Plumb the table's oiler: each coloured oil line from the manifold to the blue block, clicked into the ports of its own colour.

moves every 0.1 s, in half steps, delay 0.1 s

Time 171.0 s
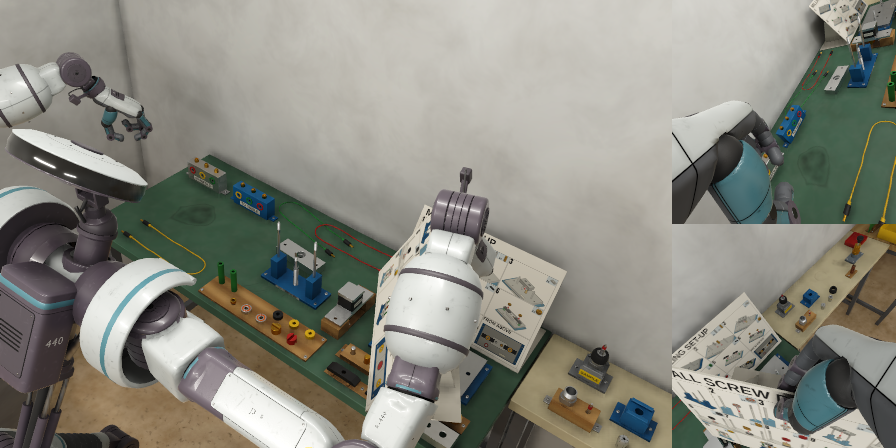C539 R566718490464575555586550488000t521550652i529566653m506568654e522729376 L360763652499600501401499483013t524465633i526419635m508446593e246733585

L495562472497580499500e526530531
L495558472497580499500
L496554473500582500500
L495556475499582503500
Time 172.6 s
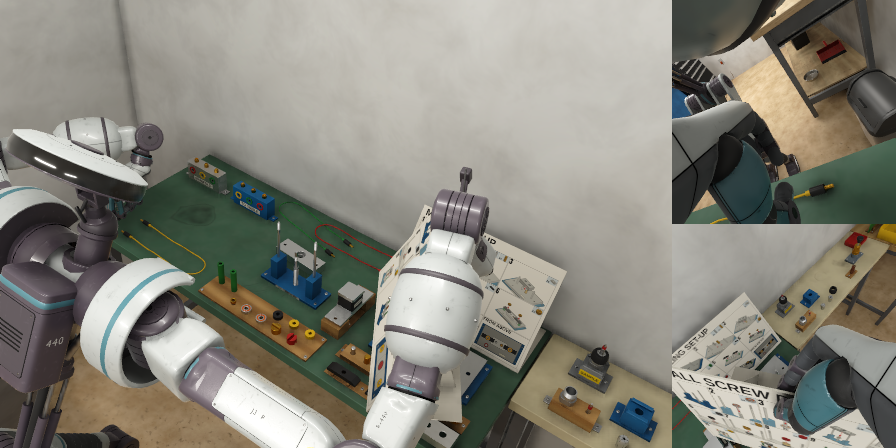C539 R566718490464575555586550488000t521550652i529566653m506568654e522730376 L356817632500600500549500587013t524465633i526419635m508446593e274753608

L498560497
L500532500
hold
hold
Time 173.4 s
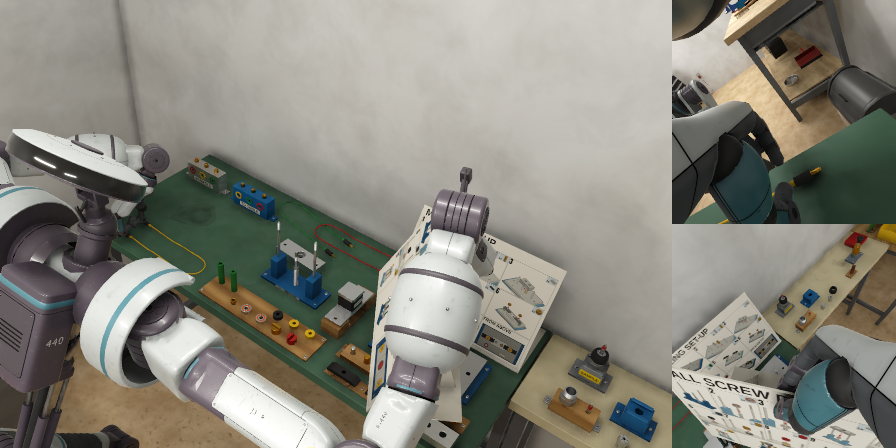C539 R566718490464575555586550488000t521550652i529566653m506568654e522730376 L356830631500600500558500582013t524465633i526419635m508446593e277756608

L488532508
L493534504
L498532501
L498524501
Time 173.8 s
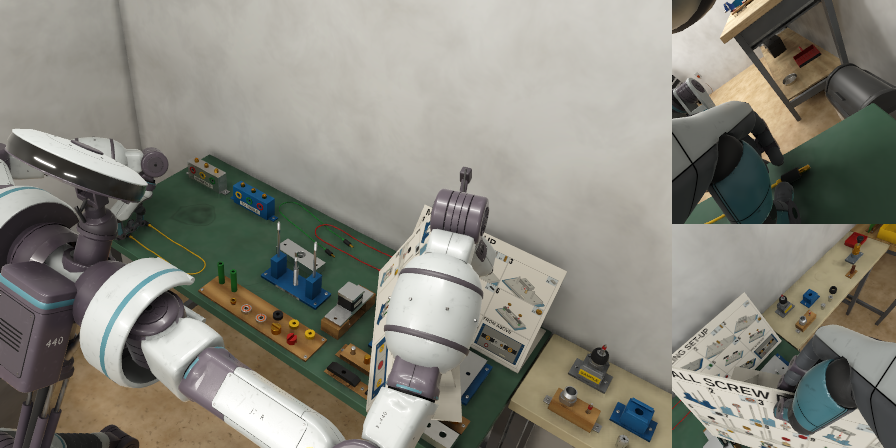C539 R565718490464575555586550488000t521550652i529566653m506568654e522730376 L354836632500600500558500582013t524465633i526419635m508446593e276758608

L500512500
hold
hold
hold
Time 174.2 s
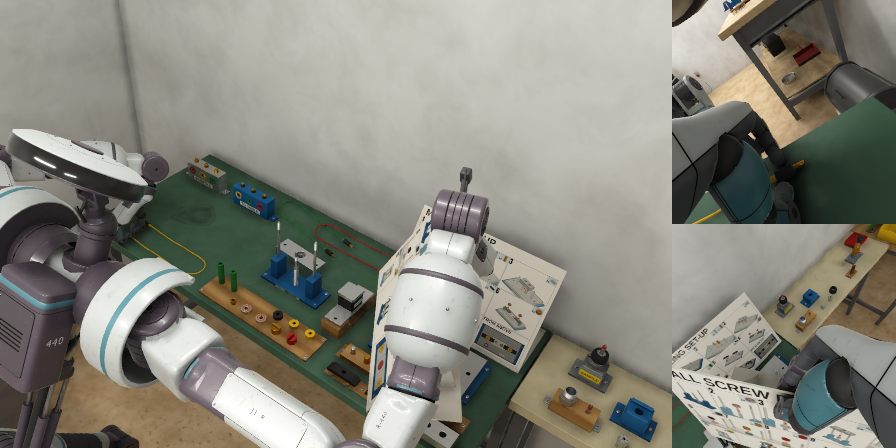C539 R566718490464575555586550488000t521550652i529566653m506568654e522730376 L354839632500600500558500582013t524465633i526419635m508446593e277759608

L498504501t500497500i500503501
Lt500495500i500504501
Li500504501
Li501504501
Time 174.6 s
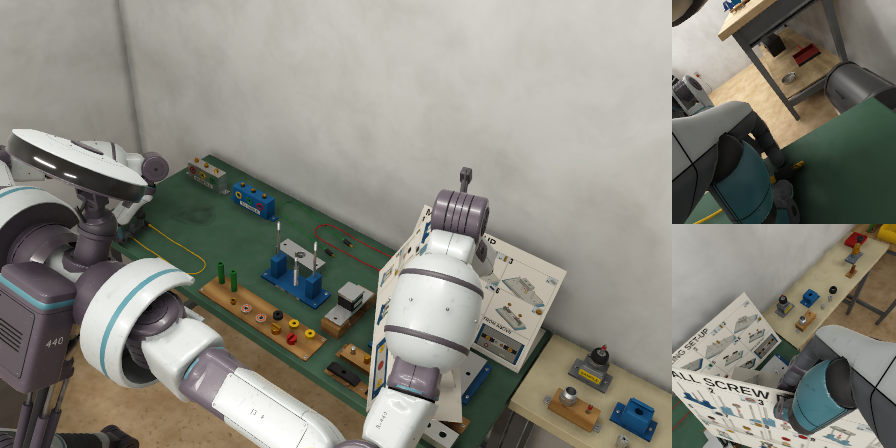C539 R566718490464575555586550488000t521550652i529566653m506568654e522730376 L354839632500600500558500582008t524462633i526422635m508446593e277759608

Li501504501
Lt499498500i500504501
Rt509541478 Lt500497500i500504501
Lt500496500i500504501
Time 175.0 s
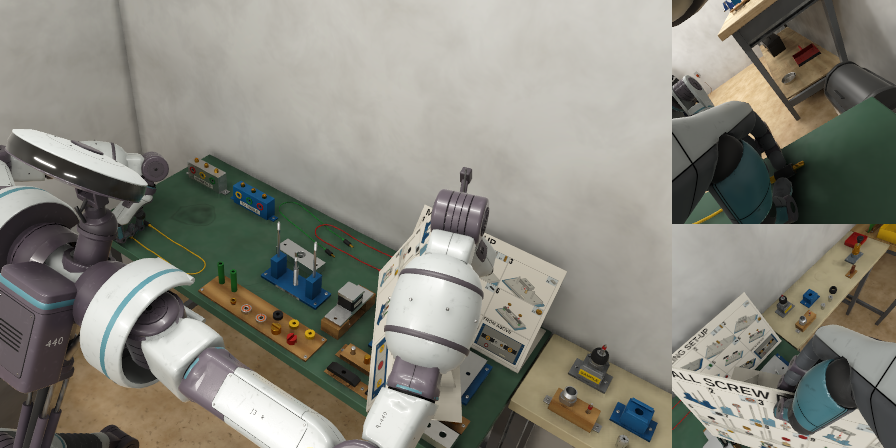C539 R566718490464575555586550488000t521550652i529566653m506568654e522730376 L354839632500600500558500582003t524460633i527427635m508446593e277759608

Lt500501500i500500501
Lt501493496i501507496m500500498
Lt502484491i503515491m500501496
Lt503478488i504520488
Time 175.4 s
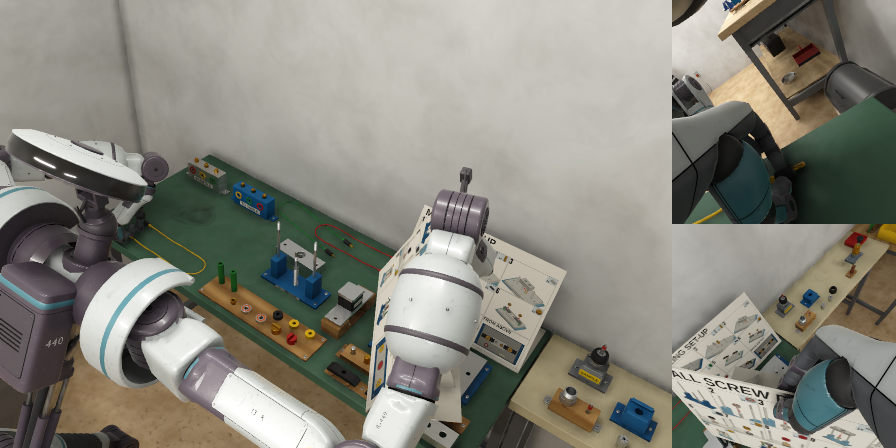C539 R566718490464575555586550488000t521550652i529566653m506567654e522730376 L354839632500600500558500582000t524458632i527429634m508446592e277759608

L500502500m500500496
Lt504479490i504520488m500500496
Lm501500496
Lm501500496
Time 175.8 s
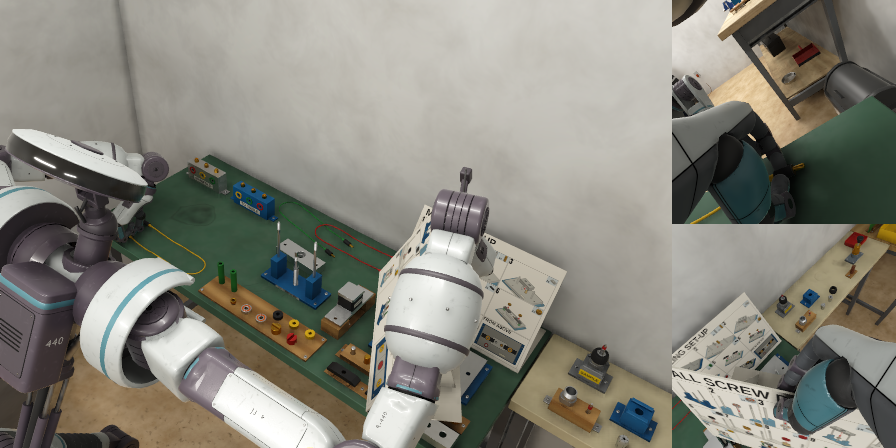C539 R566718490464575555586550488000t521550652i529566653m506567654e522730376 L354839632500600500558500582000t523456631i527430634m508446587e277759608

Lm500500496
hold
Lm500500496
hold
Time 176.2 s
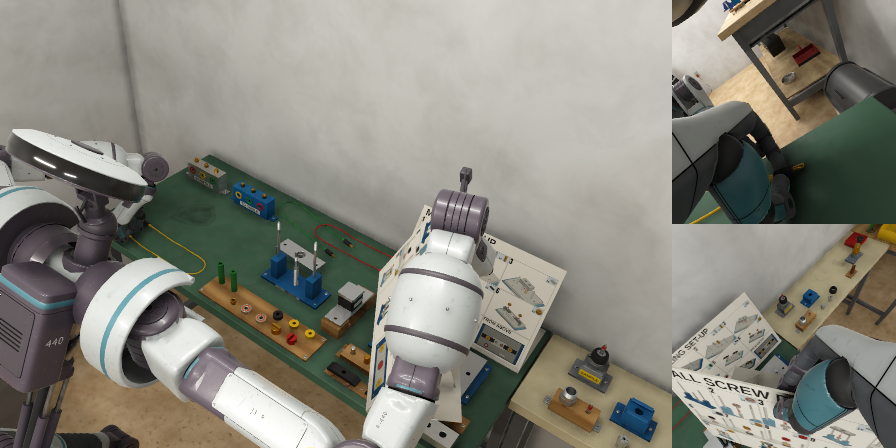C539 R566718490464575555586550488000t521550652i529566653m506567654e522730376 L354839632500600500558500582000t523456631i527430634m509446582e277759608

hold
L500488500m500498499
L502472503
L510442515
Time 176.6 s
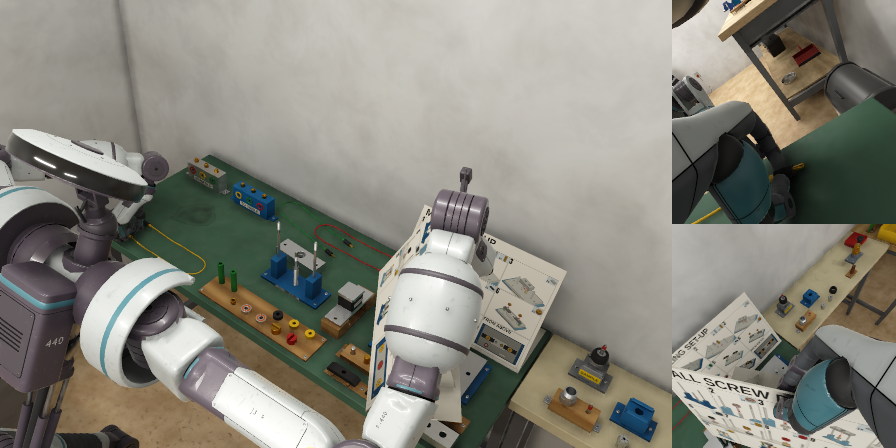C539 R566718490464575555586550488000t521550652i529566653m506567654e522730376 L354838632500600500558500582000t523455631i527430634m509445579e277759608

L519422528499496498500e515476514
L530416545499478498500e522474519
L535428556500456500500e527468523
L536448557502438499500e521474517
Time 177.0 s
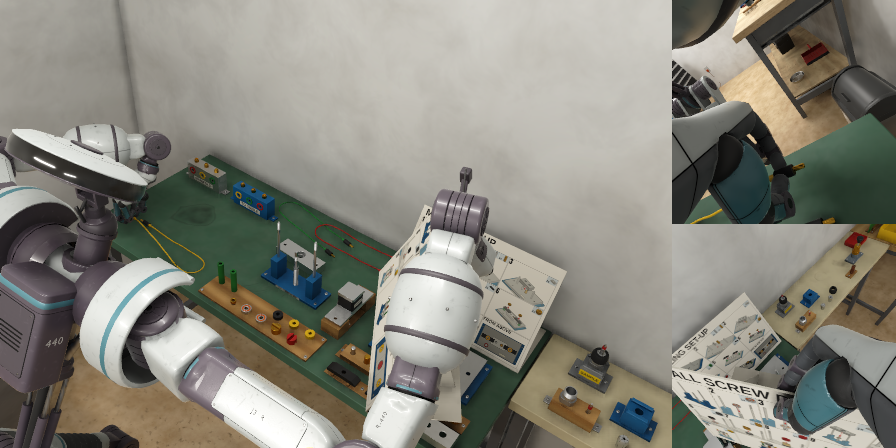C539 R566718490464575555586550488000t521550652i529566653m506567654e522729376 L358823639500600500549500587000t523455631i527430634m509444579e279755610

L531464554502430499500e507482507
L526474545502426499500
L522482540503424498500
L522486536503422498500
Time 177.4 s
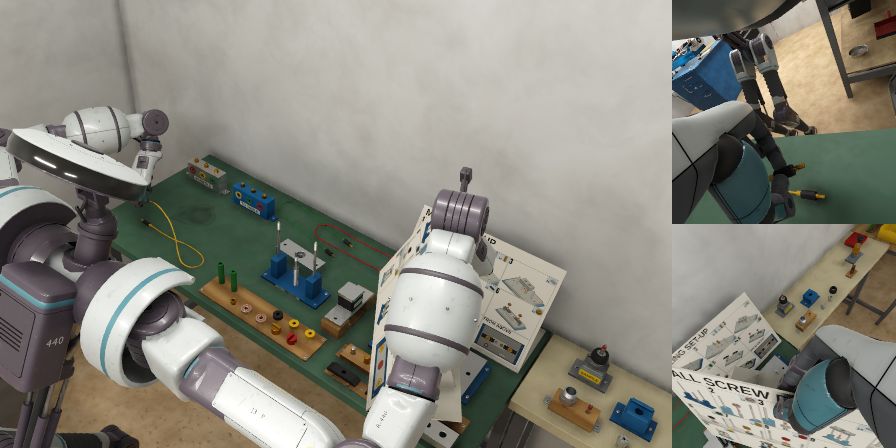C539 R566718490464575555586550488000t521550652i529566653m506567654e522730376 L365815650499600502502499600000t523455631i527430634m509444579e282751613

L521490534503422498500
L520492533503424498500
L519494531504424499500
L517496529503424501500
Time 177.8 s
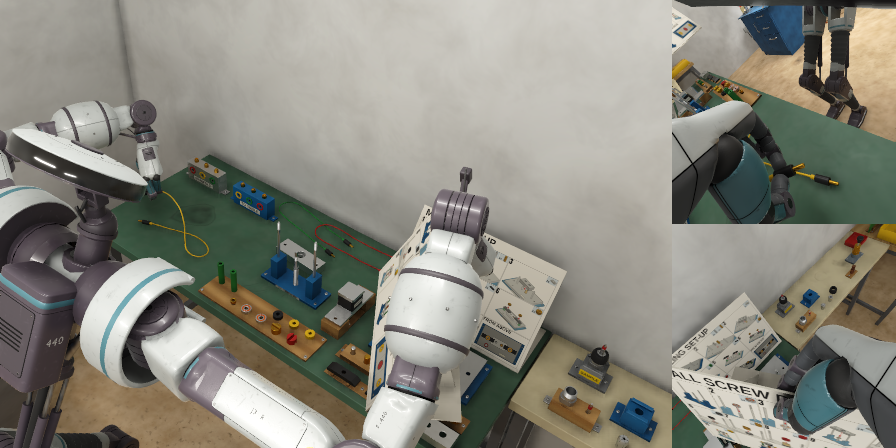C539 R566718490464575555586550488000t521550652i529566653m506567654e522730376 L369813657498600503449496586000t523455631i527430634m509444579e278751610

L518498526503424501500
L516500528504422499500
L515500526504422499500
L514502524503424501500e462482475
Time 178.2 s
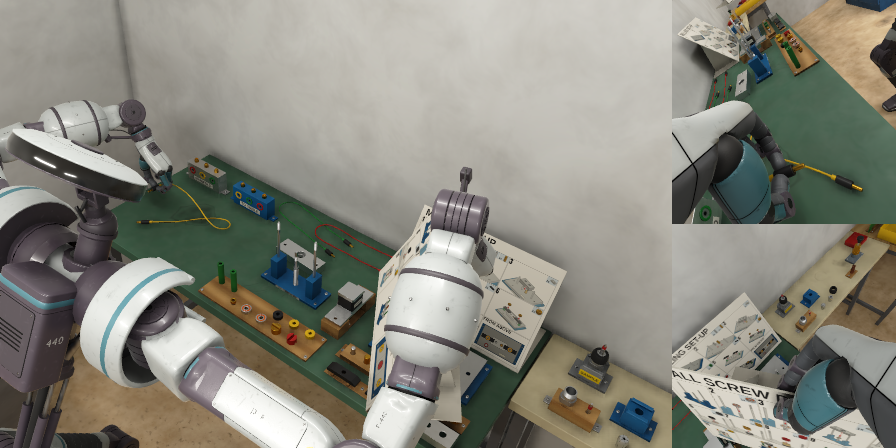C539 R566718490464575555586550488000t521550652i529566653m506567654e522730376 L373813663494600503412493547000t523455631i527430634m509444579e272749606

L514502524503424501500e470482481
L515502526503424501500e473484482
L516504523503424501500e477488484
L513504523503424501500t505481491i505521487
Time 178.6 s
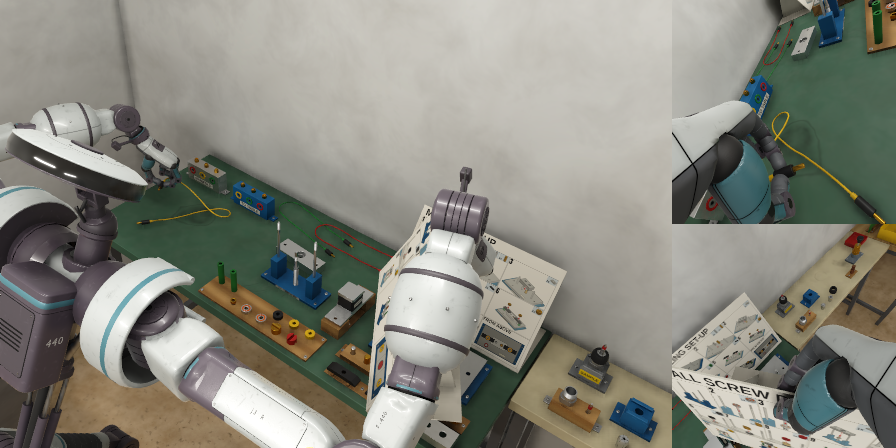C539 R566718490464575555586550488000t521550652i529566653m506567654e522730376 L376813668491600499401491494000t523455631i527430634m509444579e266746603

L512506521501424502500
L515506522501424502500
L515508522501422502500
L513508520501422502500
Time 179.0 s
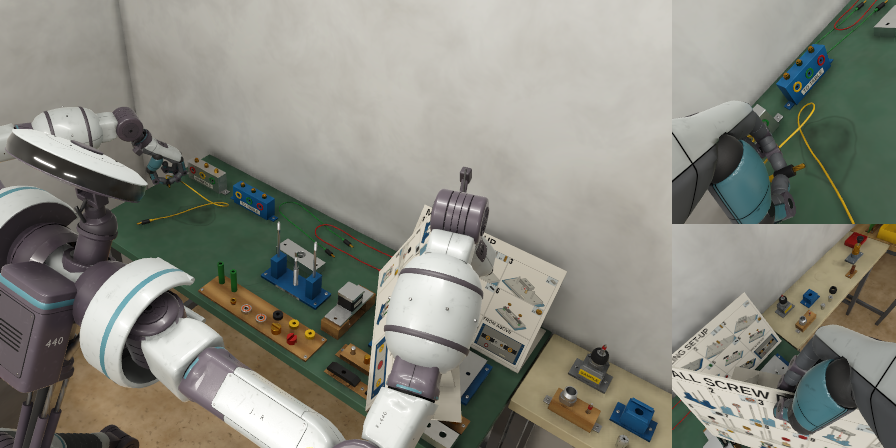C539 R565718490464575555586550488000t521550652i529566653m506567654e522730376 L378814673491599494418489443000t523456632i527430635m509444579e265746602

L512510521502424503500
L511510519501424504500e532508522
L511510519499424503500
L509510520499424503500
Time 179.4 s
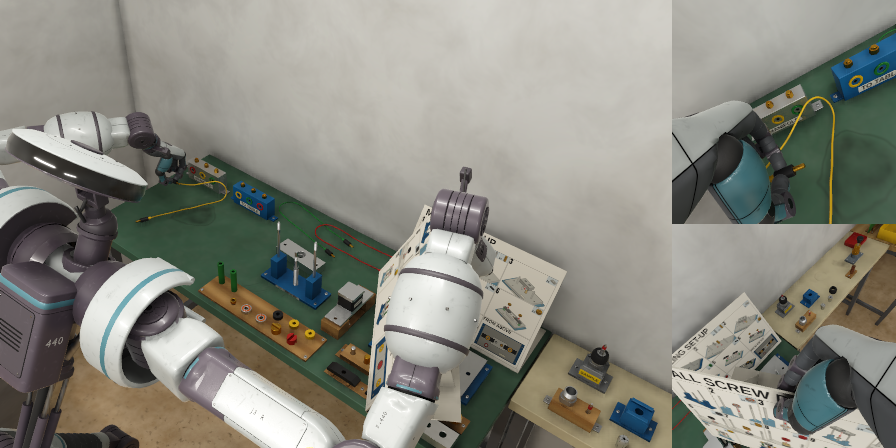C539 R566718490464575555586550488000t521550652i529566653m506567654e522730376 L381815677494599488460487409000t523456632i527430635m509444579e270748605

L511512519499424503500
L511512519498422504500
L511514519497422502500e566520533
L510516518497424502500e567518532
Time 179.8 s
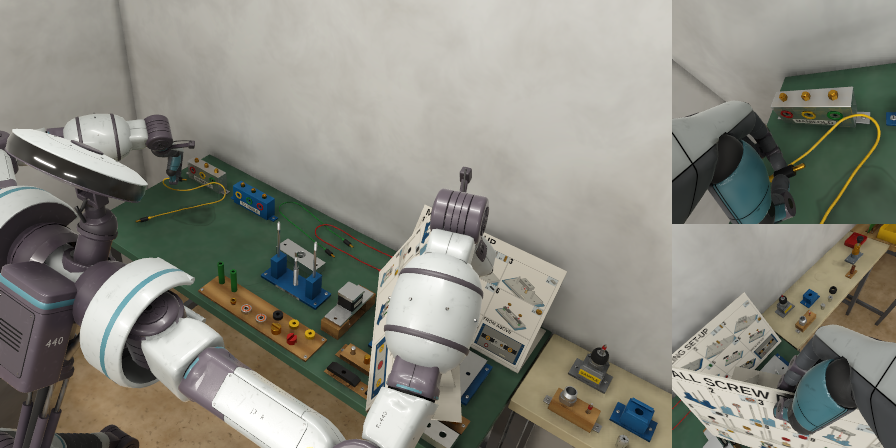C539 R566718490464575555586550488000t521550652i529566653m506567654e522730376 L383817681501599485514485402000t523456632i527430635m509444579e280752611

L510516518499424503500e569512531
L510520518498424504500e572514528
L511520519497424502500e576520526
L512526521498428501500e573524523
